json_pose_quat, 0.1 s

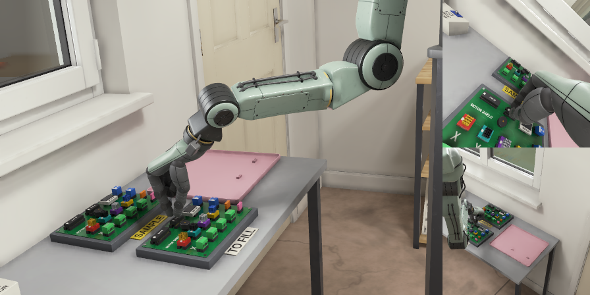R 343 436 64, 0 0 -100, 91 41 0, 0, tips 20 47 149, 23 63 151, 8 52 89, -13 48 80. Camera -623 1045 576, 75 -58 -32, -64 -77 -9
{"arm": {"position": [0.343, 0.436, 0.064], "rotation": [0.001, -0.542, -0.840, 0.001], "gripper": 0.000, "thumb": [0.020, 0.047, 0.149], "index": [0.023, 0.063, 0.151], "middle": [0.008, 0.052, 0.089], "ring": [-0.013, 0.048, 0.080]}}

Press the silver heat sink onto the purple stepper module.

{"arm": {"position": [0.343, 0.436, 0.059], "thumb": [0.020, 0.052, 0.147], "index": [0.024, 0.057, 0.149], "ring": [-0.013, 0.048, 0.079]}}
